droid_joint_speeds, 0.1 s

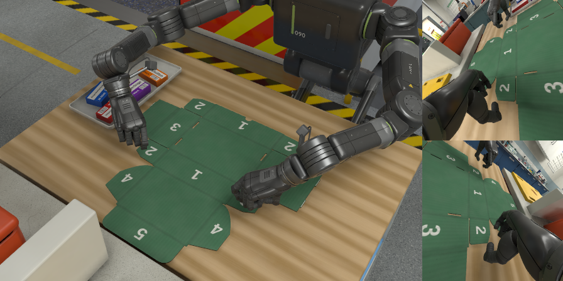R joints 87 30 -58 50 95 -74 -47, 683 -212 32, 3 6 -100, 50 86 7, 22, tips 17 21 106, 17 72 108, 6 44 74, -10 40 66, -21 39 60. L joints 89 26 -64 53 96 -69 -40, 684 148 33, 3 -6 -100, -50 86 -7, 22, tips 16 -21 107, 17 -73 107, 6 -44 74, -10 -40 66, -21 -39 60. Torso joints 191. Base. Camera 1329 466 953, -58 -40 -71, -56 83 0

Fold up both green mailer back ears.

[-0.30, 0.06, 0.13, 0.08, 0.07, 0.26, -0.20, 0.77, 0.000, 0.000, 0.000, 0.000, 0.000, 0.000, 0.000, 0.000, 0.000, 0.000, 0.000, 0.000, 0.000, 0.000, 0.000, -0.26, 0.06, 0.03, 0.13, 0.04, 0.34, -0.09, 0.77, 0.000, 0.000, 0.000, 0.000, 0.000, 0.000, 0.000, 0.000, 0.000, 0.000, 0.000, 0.000, 0.000, 0.000, 0.000, -0.004, 0.000, 0.000, 0.00]
